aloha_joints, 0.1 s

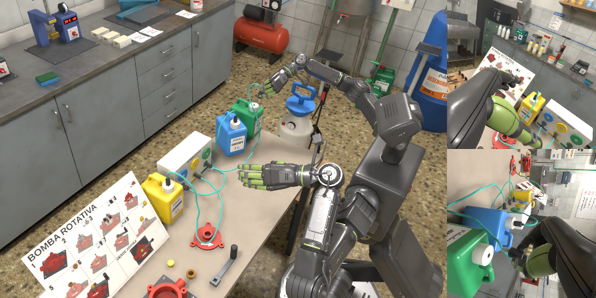R joints 93 48 -75 64 132 -66 -117, 637 -229 247, 71 31 -63, -37 93 3, 3, tips 16 35 124, 15 61 126, 7 45 62, -10 43 56, -22 42 51. L joints 30 87 37 143 76 -100 117, 336 339 406, 79 -33 -52, -48 -86 -18, 96, tips 15 12 123, 21 -106 124, 4 -106 125, -13 -107 122, -28 -104 102. Torso joints 347. Base. Camera -10 1070 1180, 41 -63 -66, -82 -57 4
[0.528, 1.527, 0.640, 2.498, 1.325, -1.748, 2.048, 1.00, 0.015, 0.012, 0.123, 0.021, -0.106, 0.124, 0.004, -0.106, 0.125, -0.013, -0.107, 0.122, -0.028, -0.104, 0.102, 1.620, 0.834, -1.316, 1.122, 2.305, -1.155, -2.038, 0.03, 0.016, 0.035, 0.124, 0.015, 0.061, 0.126, 0.007, 0.045, 0.062, -0.010, 0.043, 0.056, -0.022, 0.042, 0.051, 0.347, 0.000, 0.000, 0.000]

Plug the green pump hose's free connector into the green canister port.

[0.528, 1.518, 0.641, 2.504, 1.322, -1.754, 2.046, 1.00, 0.015, 0.012, 0.123, 0.021, -0.106, 0.124, 0.004, -0.106, 0.125, -0.013, -0.107, 0.122, -0.028, -0.104, 0.102, 1.615, 0.769, -1.322, 1.016, 2.309, -1.160, -2.130, 0.00, 0.018, 0.055, 0.117, 0.019, 0.041, 0.118, 0.007, 0.045, 0.062, -0.010, 0.043, 0.056, -0.022, 0.042, 0.051, 0.349, 0.000, 0.000, 0.000]
